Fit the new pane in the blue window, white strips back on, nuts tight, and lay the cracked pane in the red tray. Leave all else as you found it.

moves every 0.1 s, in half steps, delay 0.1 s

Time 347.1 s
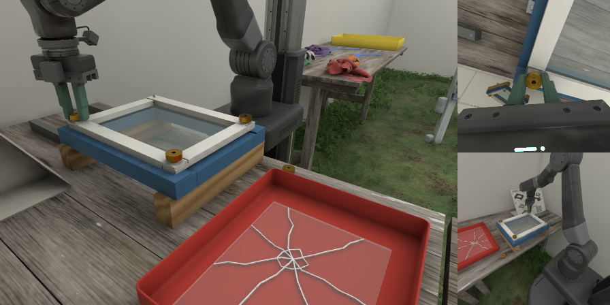C528 R418560395500600500595500470025e480454445

R502500500500512500500
hold
hold
R502500500500500500510
R502500500500500500509
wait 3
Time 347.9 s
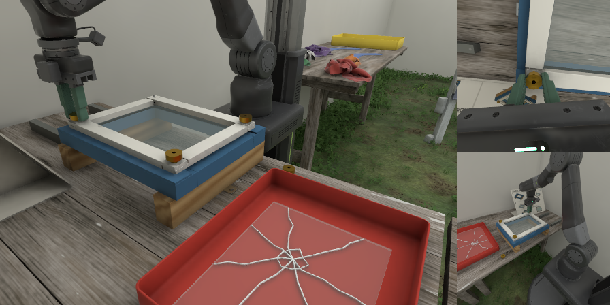C528 R418560395500600500591500459027e480454445

R502498500
R502498500500474500500
R502498500500426500500
R502498502500392502500
R502498502500380502500
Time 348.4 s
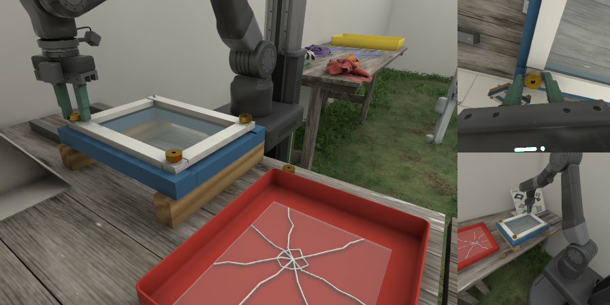C528 R418560394500600500598500483034e480455445

R502498502500380500500
R500498500500380500500
R500498500500380500500
R502498502500380500500
R502500502502380500500
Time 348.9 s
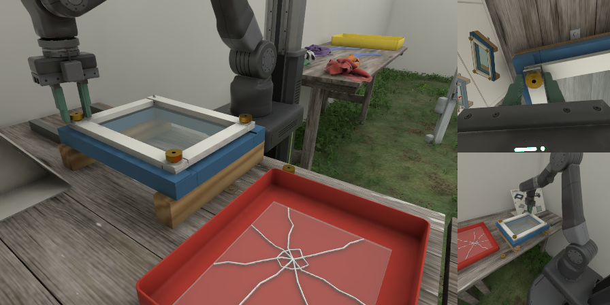C528 R418560394499600499559501581034e480454445

R502500502502380500500
R502498500500380500500
R502498500500380500500
R502498502500380500500
R502500502500380500500
